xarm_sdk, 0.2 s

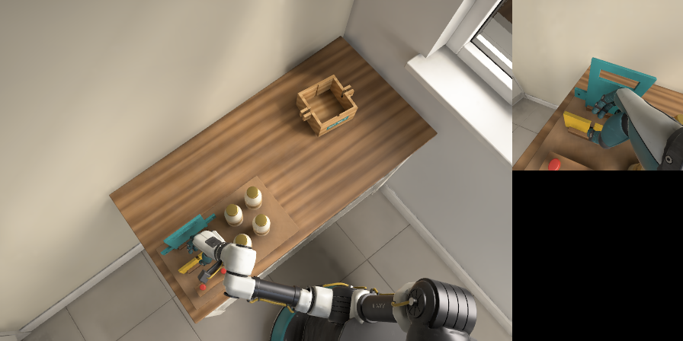R 569 -216 897, 29 31 -91, 76 -65 2, 29, tips 15 25 125, 24 70 126, 6 68 126, -10 41 66, -22 39 60. Base. Camera 340 -115 2170, 8 -30 -95, -98 -22 -2
arm.set_servo_cartesian([568.7, -215.8, 896.7, 178.7, -24.8, 49.9])
arm.set_gripper_position(256)
arm.move_thumb(15.1, 24.9, 124.5)
arm.move_index(23.8, 69.5, 125.8)
arm.move_middle(5.9, 68.1, 125.8)
arm.move_ring(-9.9, 40.6, 66.3)
arm.move_little(-21.6, 39.1, 60.0)
base.move(0.0, 0.0, 0.0)

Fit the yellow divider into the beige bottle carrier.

arm.set_servo_cartesian([568.1, -213.1, 882.8, 179.4, -24.9, 50.0])
arm.set_gripper_position(171)
arm.move_thumb(15.0, 28.4, 124.5)
arm.move_index(23.8, 62.8, 125.8)
arm.move_middle(6.0, 61.9, 125.8)
arm.move_ring(-9.9, 40.7, 66.3)
arm.move_little(-21.4, 39.1, 60.1)
